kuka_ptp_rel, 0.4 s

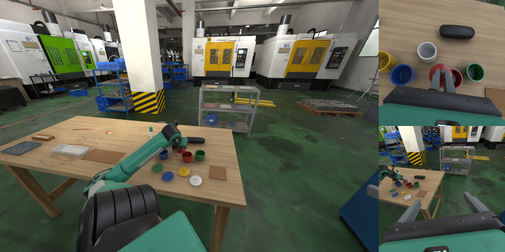R joints 57 19 -24 125 -115 84 4, 531 -17 355, 45 81 -37, 89 -44 13, 110. L joints -23 52 43 127 -140 96 43, 406 625 95, 43 40 -81, 68 -74 0, 10. Torso joints 546. Camera 104 78 566, 49 74 -46, 83 -56 0

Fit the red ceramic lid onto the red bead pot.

L: PTP_REL {A1 2.43, A2 1.82, A3 -5.42, A4 0.68, A5 -1.33, A6 0.35, A7 4.26}
L: GRIP(0.0)
